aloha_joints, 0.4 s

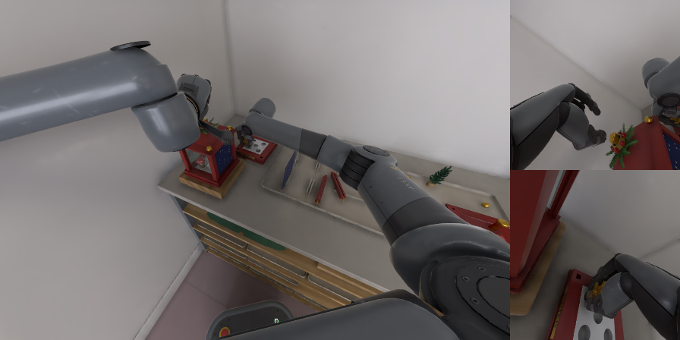R joints 65 36 -60 71 58 -55 14, 743 -89 42, 6 -11 -99, 84 55 -1, 14, tips 16 27 124, 24 56 125, 6 59 124, -14 43 57. L joints 87 66 -59 125 -148 78 -116, 578 46 305, 69 11 -72, -71 27 -65, 17, tips 17 -23 124, 25 -69 125, 6 -44 75, -13 -40 67. Torso joints 541. Base. Camera 126 -14 517, 68 -13 -72, -18 -98 0
[1.525, 1.144, -1.036, 2.181, -2.591, 1.361, -2.016, 0.17, 0.017, -0.023, 0.124, 0.025, -0.069, 0.125, 0.006, -0.044, 0.075, -0.013, -0.040, 0.067, 1.138, 0.628, -1.049, 1.244, 1.016, -0.958, 0.241, 0.14, 0.016, 0.027, 0.124, 0.024, 0.056, 0.125, 0.006, 0.059, 0.124, -0.014, 0.043, 0.057, 0.541, 0.000, 0.000, 0.000]

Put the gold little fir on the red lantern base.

[1.526, 1.145, -1.034, 2.183, -2.589, 1.362, -2.017, 0.17, 0.017, -0.023, 0.123, 0.025, -0.069, 0.125, 0.006, -0.044, 0.075, -0.013, -0.040, 0.066, 1.150, 0.639, -1.035, 1.262, 1.031, -0.989, 0.240, 0.01, 0.018, 0.039, 0.121, 0.023, 0.051, 0.123, 0.006, 0.055, 0.123, -0.013, 0.043, 0.057, 0.541, 0.000, 0.000, 0.000]
